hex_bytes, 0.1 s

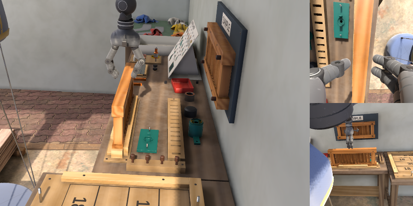R -98 477 1343, -1 100 0, -100 -1 3, 48, tips 0 -36 176, 15 35 178, -15 34 178. Base. Camera 698, 2 41 91, 100 -4 0

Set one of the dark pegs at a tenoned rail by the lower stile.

8397F37F67E67EA872B6780082B7FF8007D88018007C4805800800800
